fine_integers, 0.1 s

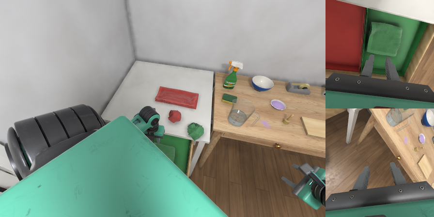R 565 -144 998, 50 38 -78, 84 -1 54, 50. L 350 368 840, 4 -7 -100, 54 -83 8, 27. Base. Head 46 50. Camera 107 55 1578, 45 46 -77, 72 -69 0
56475,-14375,99838,19042,21180,9820,4998,35010,36841,84038,29353,8722,210,2739,0,0,0,8025,8720

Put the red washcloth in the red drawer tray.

56477,-14379,99836,19047,21179,9833,4998,36509,37601,84719,29462,8747,362,5327,0,0,-2,8004,8723
